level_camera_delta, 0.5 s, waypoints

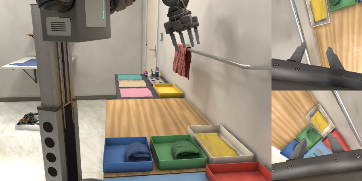R 212 86 1000, 33 94 -1, 89 -32 -34, 59. L 276 87 1151, 27 95 -18, -89 31 33, 58. Base. Camera 537, 0 28 96, 100 -1 0

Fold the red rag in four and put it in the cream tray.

R501501499500500500500 L501501499500500500503 B500500499
